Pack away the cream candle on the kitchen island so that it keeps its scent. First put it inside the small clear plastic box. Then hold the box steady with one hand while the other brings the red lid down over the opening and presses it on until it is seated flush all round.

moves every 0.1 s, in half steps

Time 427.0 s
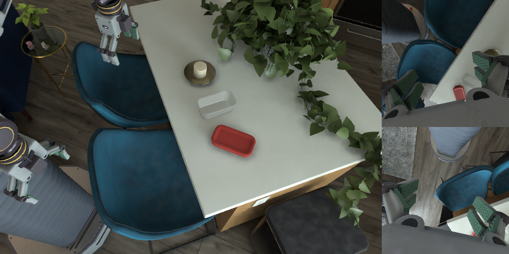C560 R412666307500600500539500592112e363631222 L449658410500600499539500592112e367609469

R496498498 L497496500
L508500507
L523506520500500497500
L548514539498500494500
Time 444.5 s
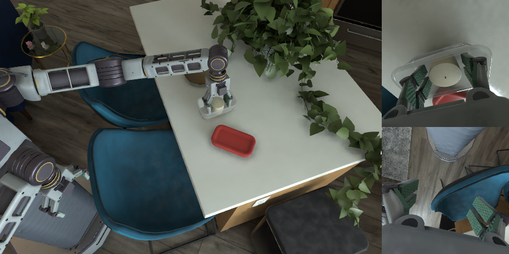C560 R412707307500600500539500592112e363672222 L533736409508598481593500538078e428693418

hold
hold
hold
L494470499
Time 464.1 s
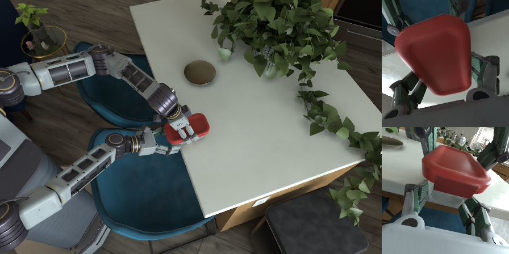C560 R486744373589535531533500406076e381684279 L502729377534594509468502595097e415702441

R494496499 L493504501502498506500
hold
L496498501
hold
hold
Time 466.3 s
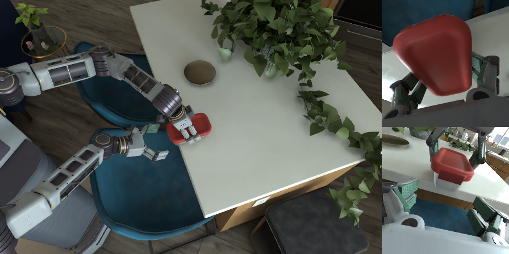C560 R473740369586540531534500406112e380674270 L506731379533594510467501594097e416702440

R445446482496500511500 L561498536500498500500
R460450488496500511500e488446484 L562498550499496498500
R474462492e491460495 L560498560
R486476498 L554496569500498500500
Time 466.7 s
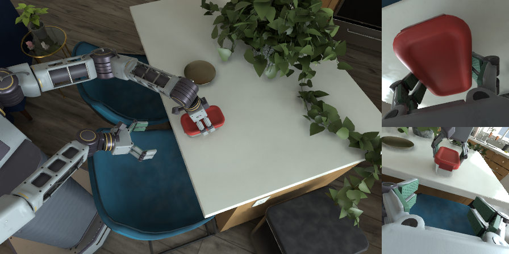C560 R464730366584546530534500406112e378662265 L519731389532594511465501594097e418701436

L551496575500496500500
L544498572
L536498563500498497500
L528498549
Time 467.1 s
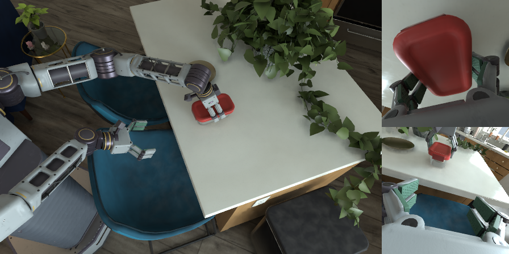C560 R464729366583546530534500406112e378661264 L530732404532594512463501593097e419700435

L519496534500498500500
L507496515500498500500
hold
hold
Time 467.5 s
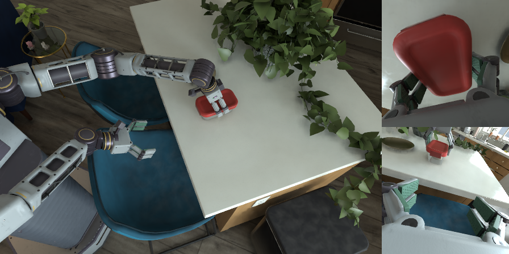C560 R464729366583546530534500406112e378661264 L533732409532594512462501593097e420699434

L498496501500500500515
hold
L496496498
hold
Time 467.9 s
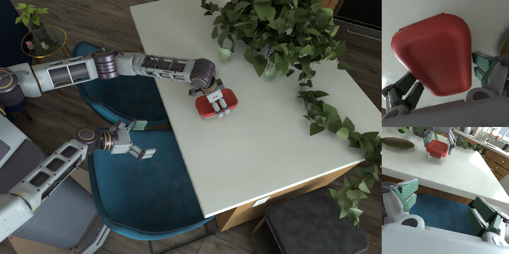C560 R464729366583546530534500406112e378661264 L533732409532594512462501593112e420699434

L496492498
L497474500
L494452499e507480492
L484428495e504470499
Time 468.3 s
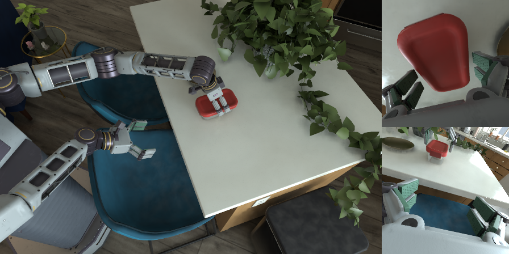C560 R464729366583546530534500406112e378661264 L533727409532594512462501593112e421697434

L471418489e503476500
L451426483
L436446479
L442462481
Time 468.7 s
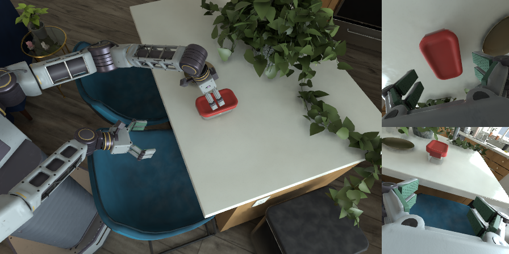C560 R464729366583546530534500406112e378661264 L523712406533594512462501593112e418693439

L461476485
L478486492
hold
hold
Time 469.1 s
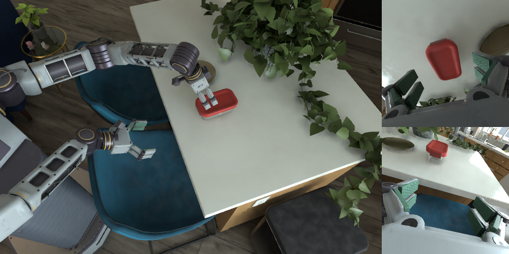C560 R464729366583546530534500406112e378662264 L518709404533594512462501593112e417693441

hold
hold
hold
L496494498
hold
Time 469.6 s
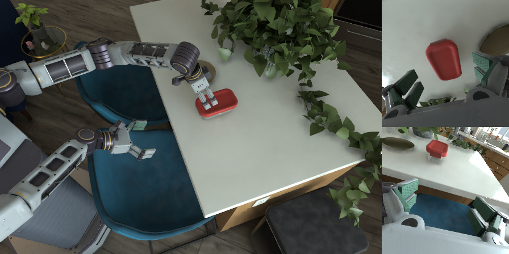C560 R464729366583546530534500406112e378662264 L518709404532594512462501593112e417693441

hold
L496496498
hold
hold
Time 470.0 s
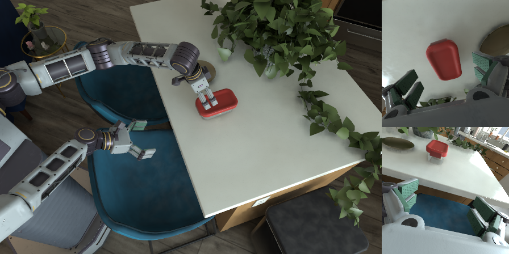C560 R464729366583546530534500406112e378662264 L518709404532594512462501593112e417693441

hold
hold
hold
hold
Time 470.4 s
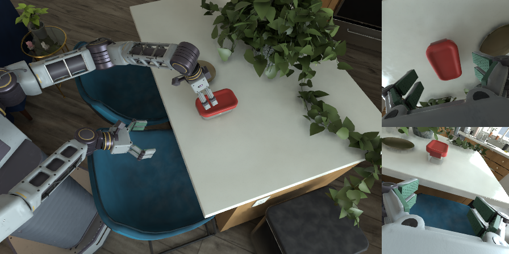C560 R464729366583546530534500406112e378662264 L518709404532594512462501593112e417693441

done
